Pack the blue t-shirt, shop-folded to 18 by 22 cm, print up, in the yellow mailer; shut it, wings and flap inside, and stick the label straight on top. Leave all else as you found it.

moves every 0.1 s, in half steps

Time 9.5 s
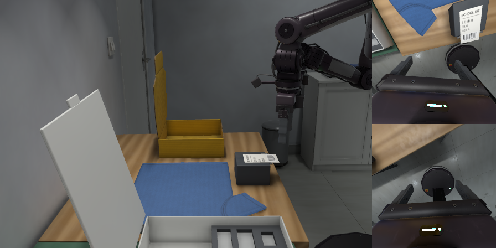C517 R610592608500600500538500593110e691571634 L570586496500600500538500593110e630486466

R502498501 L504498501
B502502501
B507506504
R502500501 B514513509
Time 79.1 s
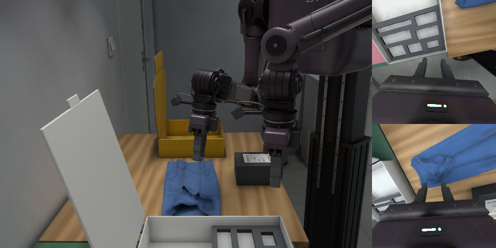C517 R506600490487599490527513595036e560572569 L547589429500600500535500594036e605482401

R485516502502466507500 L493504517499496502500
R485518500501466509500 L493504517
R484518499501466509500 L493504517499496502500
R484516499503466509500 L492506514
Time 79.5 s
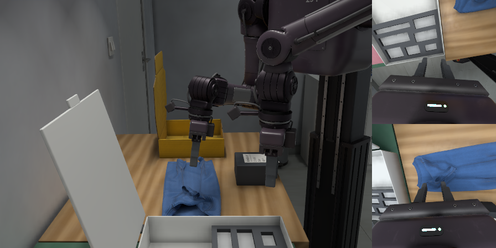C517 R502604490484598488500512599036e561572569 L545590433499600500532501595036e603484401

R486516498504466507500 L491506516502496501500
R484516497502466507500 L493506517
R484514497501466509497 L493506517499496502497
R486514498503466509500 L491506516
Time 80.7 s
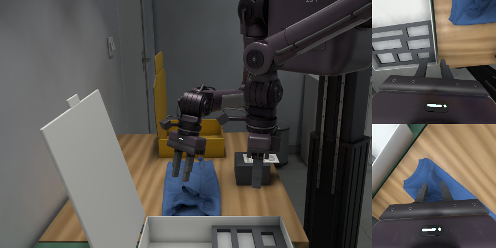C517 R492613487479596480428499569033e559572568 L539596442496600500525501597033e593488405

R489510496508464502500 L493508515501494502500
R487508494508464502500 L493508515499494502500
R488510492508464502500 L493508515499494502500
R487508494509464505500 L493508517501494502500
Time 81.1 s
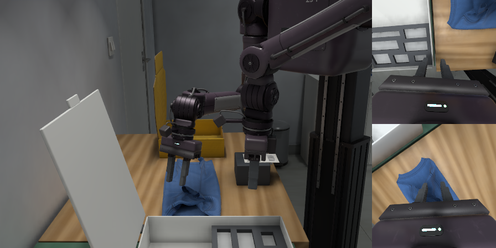C517 R489616485483597481411493546033e557572562 L537598445495600500520501598033e591490406

R487508496509464505500 L493508517501494502500
R485508493508464502500 L493508517500494500500
R488508492508464502500 L495510517500494500500
R488506492508464502500 L493510517499494502500
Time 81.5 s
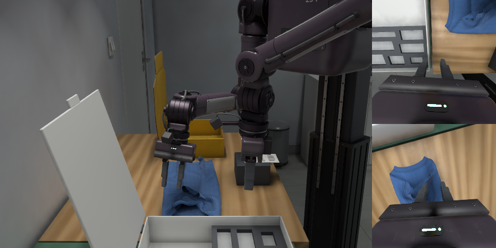C517 R486618483485597483402489519033e552572558 L535600449494600500515501599033e588492407

R488506492508464502500 L493510515501494502500
R490508491507464504500 L493510515501496502500
R490508491507464504497 L493510517499496502497
R490506493510466503500 L492510519499494502497
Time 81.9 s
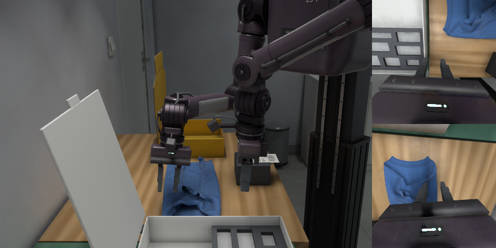C517 R483620481487598485401486490033e546571555 L533603452493600500512501599033e585495409

R490506491510466503500 L493512517499494502500
R493506489507464504500 L491514516501494502500
R495506490507464504500 L491514516501494502500e484506512
R497508491508464502500 L493514517500494500500e482508511
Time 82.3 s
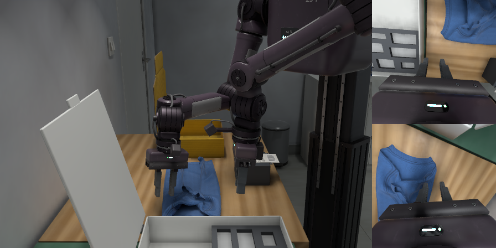C517 R481622478488599488408485463030e540569552 L531606455492600500507500600030e582497411

R499508491508464502500 L491514516500494500500e484514512
R501508490508464500500 L489516515501492502500
R501506490506464500500 L487516517501490502500
R502506486507464498500 L486520519500488500500
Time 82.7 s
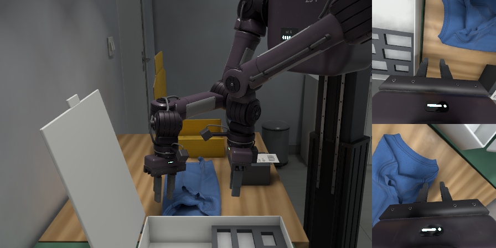C517 R481624476491599491423488438030e534566549 L528610459491600501500499600030e579501413

R502506486507466498500 L485522521500488500500
R503506484507466498500 L483524522501490502500
R502506486507466496500 L482526519501490502500
R504506487507464496500 L484528518502488501500
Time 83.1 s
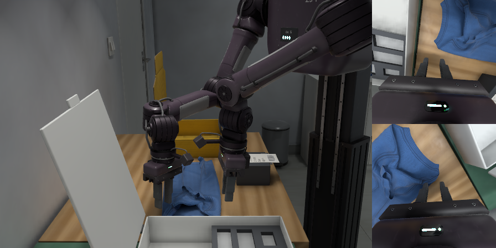C517 R481626472496600495442494419030e528563544 L524616463490600500491499600030e575506417

R504506487507464498500 L484526518502488501500
R503508490507466498500 L484526518501490502500
R504508495507468498500 L485528516499488502500
R504508499504478499500 L486528512500488500500e484520524
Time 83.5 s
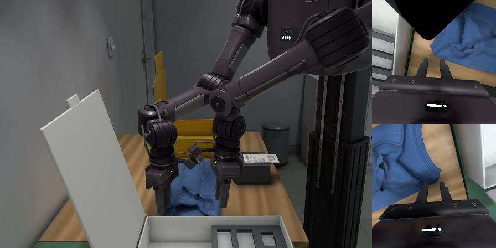C517 R481628470498600500464499407030e523558540 L520623467490599500482498598030e572512422

R502510501502490501500 L487528509502490501500e487518521
R504512501500496500500 L490526505
R504514499499498502500 L492526506
R504512499499498502500 L494524505
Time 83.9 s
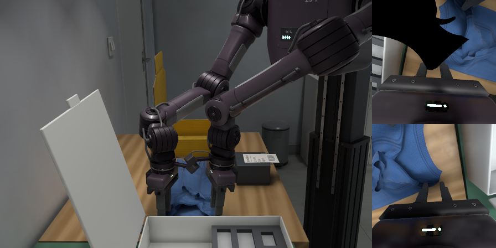C517 R482632470497600500468499405030e522557540 L517629468490599501479497598030e569516426

R504512499 L496522505
R504510499500498500500 L495518503
R506508500 L498516501
R504506501499498502500 L500512500
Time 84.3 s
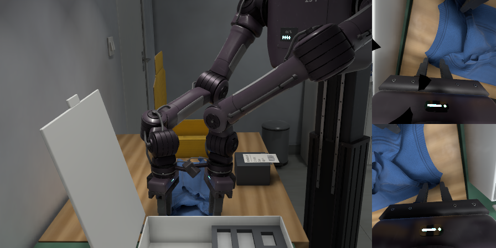C517 R482634470497600500469499405030e521557540 L516633468490599501479497598030e569519429

R504504501 L500508500
L501504502
hold
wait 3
L502498499
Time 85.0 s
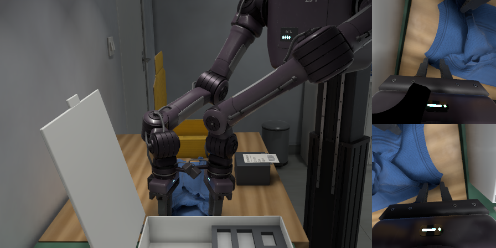C517 R482635470497600500470499405030e521557541 L516634469490599501479497598030e568520429

hold
L502498499
hold
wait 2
R502500501
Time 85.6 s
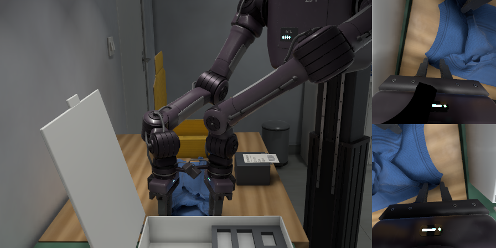C517 R482635470497600500470499405030e521557541 L516634468490599501479497598030e569520429

R502502501 L502502501
R502504501 L502504501
R502504501 L502504501
R502502501 L502502501
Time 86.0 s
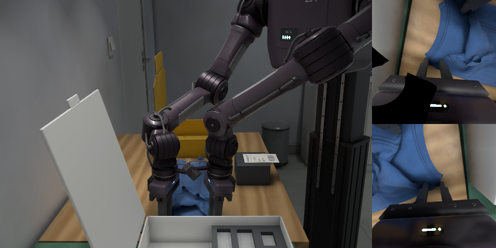C517 R482636470497600500469499405030e521557541 L516635468490599501479497598030e569521429

R501500502 L502504501
R501500502 L502504501
R504502501 L502504501
R504502501 L502504501
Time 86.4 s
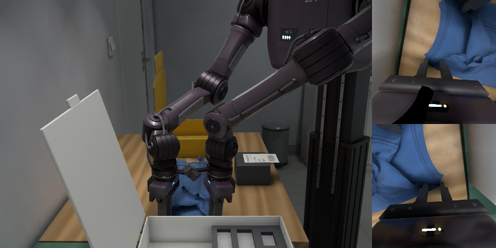C517 R482636470496600500470499405030e521557541 L516636468490599501479497598030e569521430

R502502501500500500497 L502504501
hold
R502502501 L502504501
L500506500500500500493
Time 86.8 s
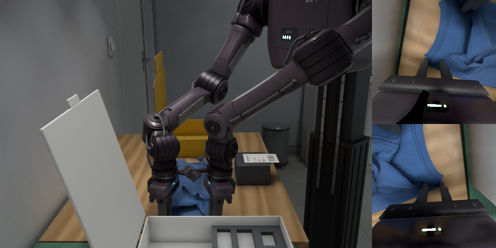C517 R482637470497600501470499405027e521557541 L516637468490599501479497598029e569522430

R503502503498500499497 L501504502
R503502503498500499490 L501504504500500500490
R503502505500500500495
R503504505500502500497 L501504502498500499496
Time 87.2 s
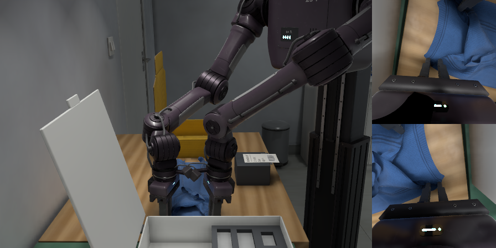C517 R482637470497600500470499405017e521557541 L515637469490599501479497598020e568522431

R503502505500502500492
R504502507500500500493 L503504503498500499495
L503504505
R504502507 L503504505499500502497
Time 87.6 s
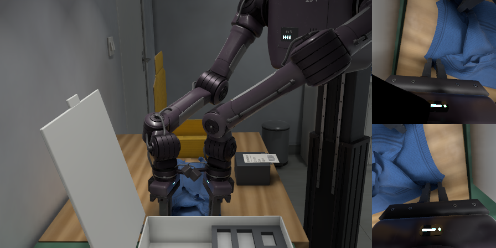C517 R482637471497600500469499405011e521558542 L515637470490599500479498598011e568522431

R505502506500500500497 L503504505
R505504506500500500497 L503506505500500500497
hold
R504502507500500500495 L503506505
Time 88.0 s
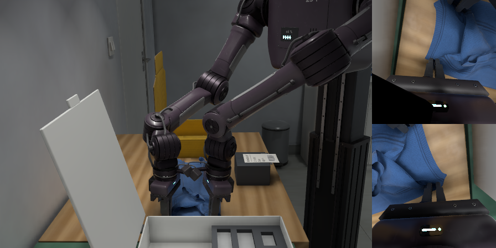C517 R483637472496600500469499405010e521558543 L515637470489599500479497598005e568522432

R504502507500500500495 L502506507
R505504506
R503504503 L503506505500500500490
L503504503
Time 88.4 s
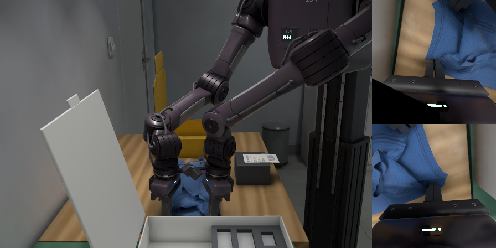C517 R483637472496600500469499405000e522558543 L515637471489599500479497598004e567523432

hold
L504506501
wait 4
R503494503
R503488503500500500520
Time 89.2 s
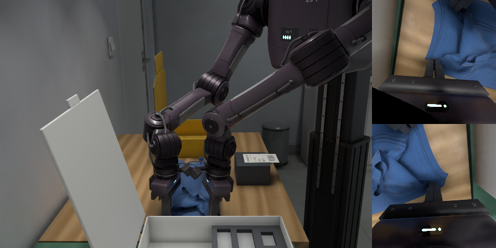C517 R483636473496600500469499405000e522559544 L515637471489599500479497598004e568523432

R502484501502500499500
R502482501505500497536
R502486499507500498500
R503492497507500498500
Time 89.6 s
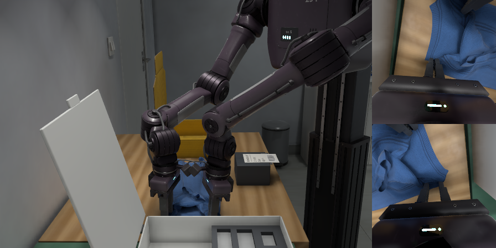C517 R483633472498600504469503405032e522558541 L515637471489599500479497598004e568523432

R506496495509500499500
R507498496509500499500
R505504497
R502508499
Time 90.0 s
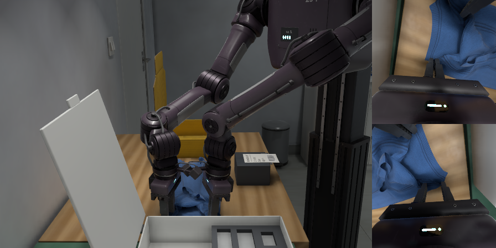C517 R484634471499600509470508405036e521556537 L515637471489599500479497598004e568523432

R501508502
R501508502500500500500
hold
R502500501
hold
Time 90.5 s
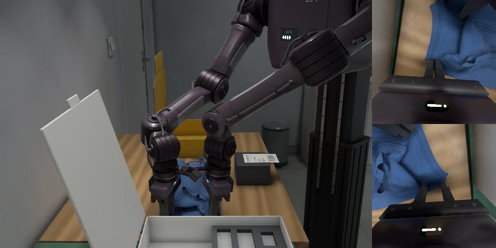C517 R484636472499600509470508405036e521555536 L515637471489599500479497598004e568523432

hold
R502500501
R502502501
R502502501
R501502502
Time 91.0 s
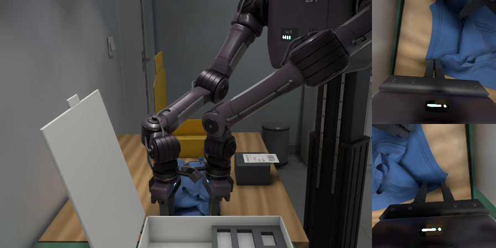C517 R484636471499600509470508405036e521555536 L515637471489599500479497598004e568523432

R501502502
hold
R504502501
hold
R501502502
R501504502
R503504503500500500494
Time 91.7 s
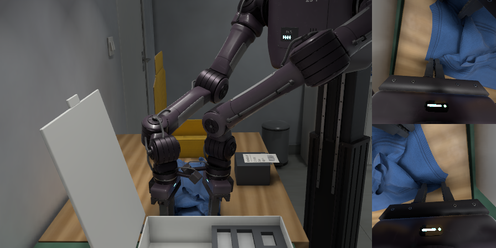C517 R484637471499600509470508405036e521555536 L515637471489599500479497598004e568523432

hold
R503506505500500500490
R505506506500500500490
R505504506501500498496
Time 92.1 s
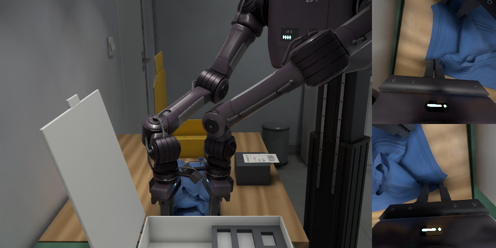C517 R484637472499600508469508405023e521555537 L515637471489599500479497598004e568523432

R504504507
R505504506500500500495
R505504506
R503504505500500500496
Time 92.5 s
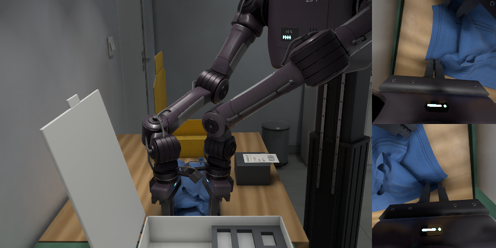C517 R484637472499600508470508405015e521556537 L515637471489599500479497598004e568523432

R505504506
R505504506500500500495
R502504507
R502504507500500500497
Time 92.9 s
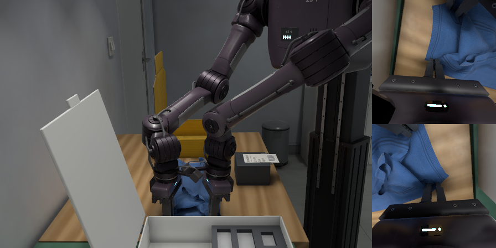C517 R484637473499600508470508405007e521556538 L515637471489599500479497598004e568523432

hold
R505504506502500501497
R504504507
hold
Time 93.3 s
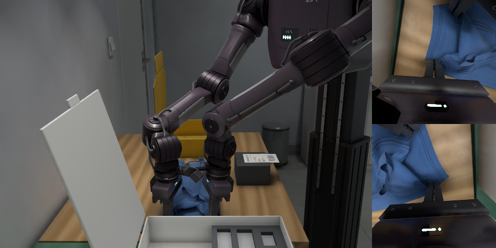C517 R484637473499600509470508405002e521556538 L515637471489599500479497598004e568523432

R504504507
hold
hold
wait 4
Re490494497
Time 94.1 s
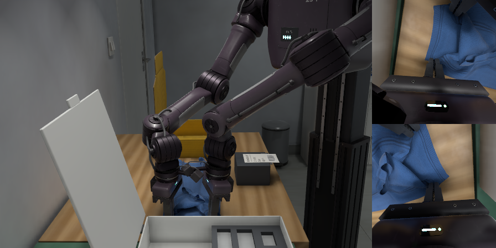C517 R484637474499600509470508405002e521557539 L515637471489599500479497598004e568523432

Re477482493
Re469474491
Re470472489
Re470470489
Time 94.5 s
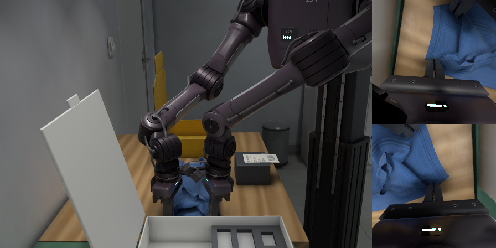C517 R485637474499600509470508405002e516552537 L515637471489599500479497598004e568523432

Re472470487
Re474470488
Re477470487
Re479470485
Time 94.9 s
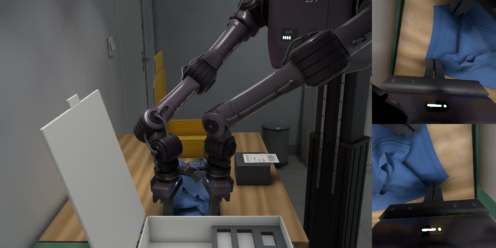C517 R485637474499600509470508405002e510546536 L515637471489599500479497598004e568523432

Re483472487
Re484472485
Re486472483
Re488472484
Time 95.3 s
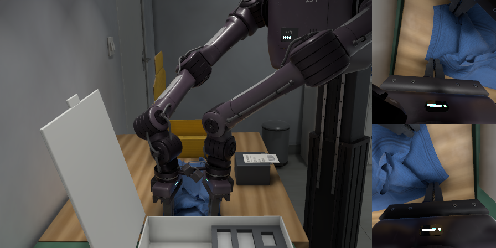C517 R485637474499600509470508405002e506540533 L515637471489599500479497598004e568523432

Re489472482
Re491472483
Re493472483
Re495474482
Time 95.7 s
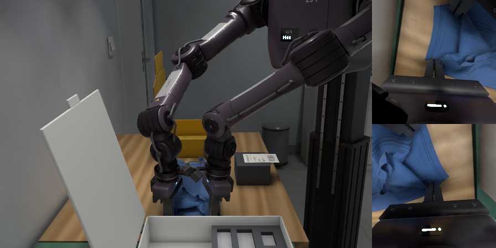C517 R485637474499600509470508405002e503534531 L515637471489599500479497598004e568523432

Re496474480
Re496472480
R503500505 L503502503
R502496507 L505496504
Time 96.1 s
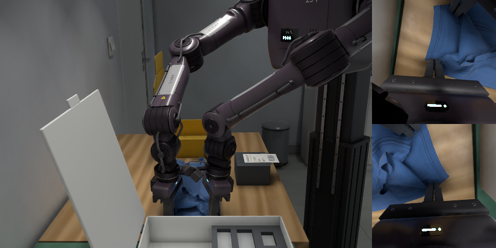C517 R485637474499600509470508405002e501529528 L515637471489599500479497598004e568523432

R501488509498498499500 L504488507
R503476509e486482512 L503480509
R503470511498498499500 L503472511
R503468511498496499500 L504466516501500498500
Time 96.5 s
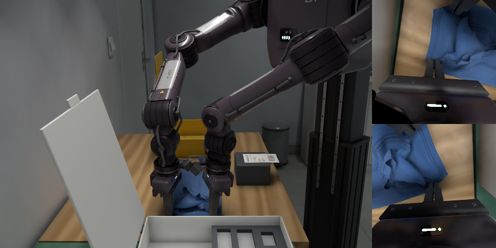C517 R484633475499600508471507405002e498525532 L515633473489599500479497598004e567521431

R504466514498494499500 L504466516501502498500
R502464515496494499500 L501466517498506499500
R501464517496492499500 L502466515498508501500
R500466519496492501500 L502466520498510501500
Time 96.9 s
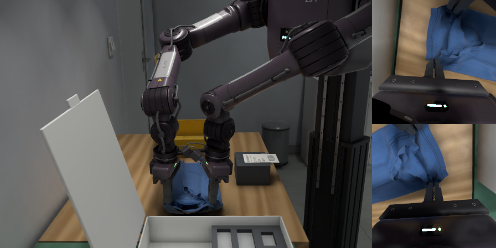C517 R484625479500600505476505403002e493521540 L515625477490599500483498598004e566517431

R500468519496492501500 L502468520498510501500e487478509
R502468521496492499500 L500466519498510501500
R502468521496490501500 L502468520496510499500
R500470521496490501500 L501470523496508499500
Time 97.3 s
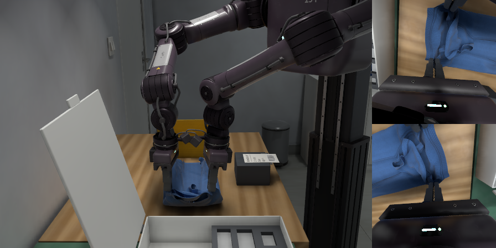C517 R484618483499600502483501402002e489517549 L515618481489599499490500600004e564512432

R501472523496490501500 L501472523498508501500
R501472525494490500500 L499472523498508501500
R501472523494490500500 L501474523496508501500
R502476521496490501500 L501476523496506501500
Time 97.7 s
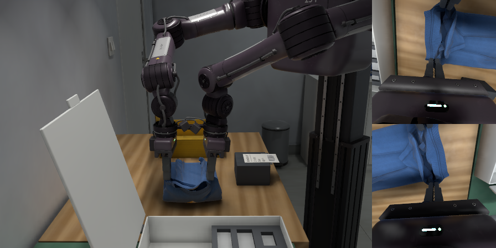C517 R484612488498600497490497401002e487514558 L514612486489599497496503600004e561510436

R501482517496492501500 L500480519498504501500
R500486513498496499500 L502486513498504501500
R502490507500498500500 L502492507
R504496501500498500500
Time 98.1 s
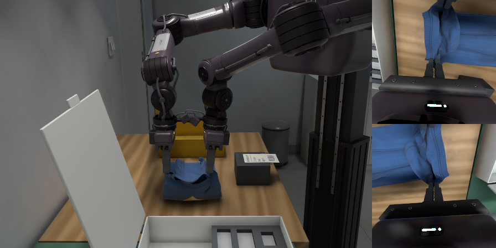C517 R483609491499600495494495400002e487512563 L514609490488599495499505600004e560508438

hold
hold
hold
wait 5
B499499499
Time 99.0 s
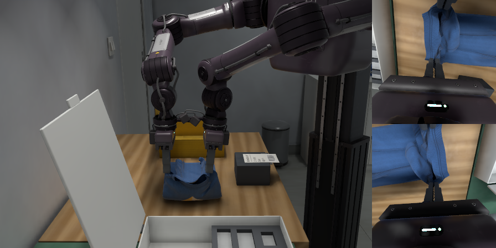C517 R483609491499600495495495400002e487512563 L514609490488599495499505600004e560508438

B494493496
B485482491
B475470486
B468462481
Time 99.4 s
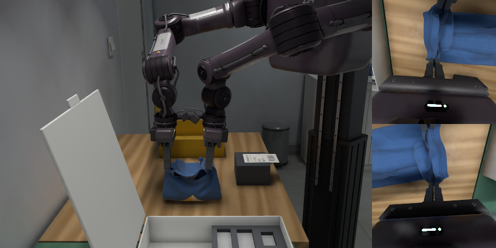C517 R484609502499600496493496400002e489512576 L514610500488599496501504600004e558508449

B464457478
B465457478
B468461481
B474469485
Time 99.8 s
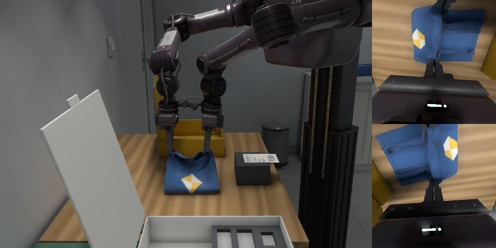C517 R484609538498600495486494401002e494512608 L514609533488599495508506600004e555508477

B482480490
B492491495
hold
hold
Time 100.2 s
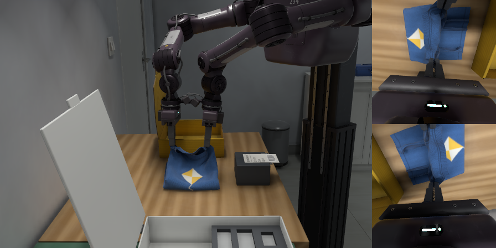C517 R485609546498600495484495401002e496512616 L515609541487599496510505599004e555508484

hold
hold
hold
hold
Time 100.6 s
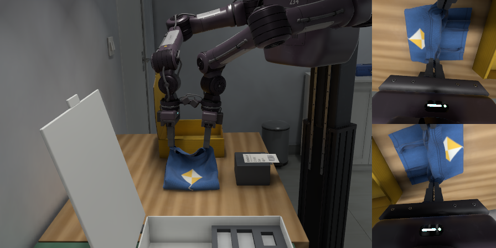C517 R485609546498600495484495401002e496512617 L515609541488599496510505599004e555508485

hold
hold
hold
hold
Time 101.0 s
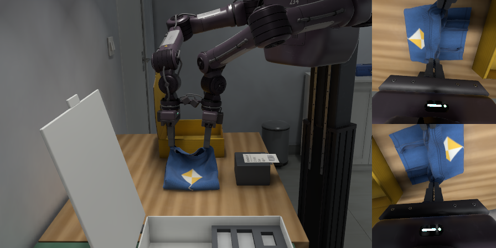C517 R485609546498600495484495401002e496512617 L515609541488599496510505599004e555508485

hold
R503498497 L505498497 B500500498
R505498489500498500500 L505498491500498500500 B500499495
R506498479500496500500 L507498483500496500500 B499498492
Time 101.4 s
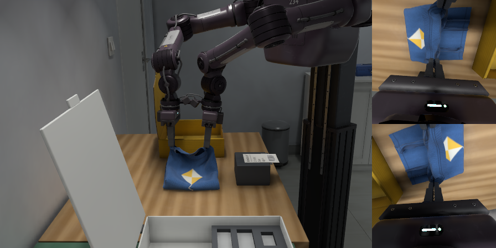C517 R485609546498600495484495401002e496512617 L515609541488599496510505599004e555508484

R507498471500494500500 L509498478500496500500 B499497489
R510498467500494500500 L510498474500494500500 B499496486
R511498464499494502500 L511498470500494500500 B499496483
R511498457499492502500 L511500464500492500500 B498496481
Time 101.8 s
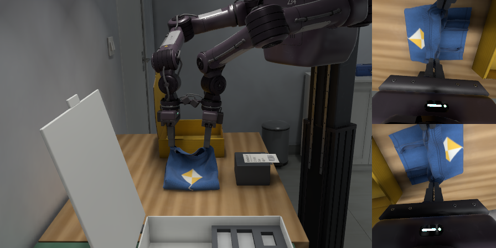C517 R485609546498600495484495401002e498513617 L515609541488599496510505599004e553508483

R513498452500492500500 L514500460500492500500 B498495480
R513496450500492500500 L515498459500492500500 B498495480
R513498452500490500500 L515498459500492500500 B498495479
R511498451500490500500 L514498460500492500500e513492471 B498495478
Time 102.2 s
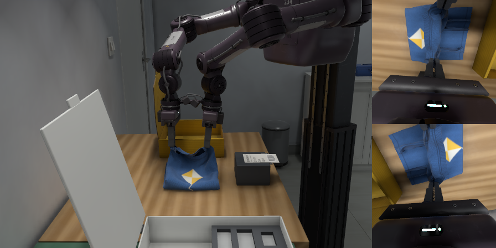C517 R485609545498600495485495401002e500514616 L516609540488599497510504599004e550508482

R513498452499492502500 L512498462500492500500e513492472 B499495479
R512498455499492502500 L511498464500492500500e512492474 B499495480
R510500459500494500500 L512500466500492500500e514500475 B498496482
R509498463500494500500 L511500470500494500500e513502477 B498496485
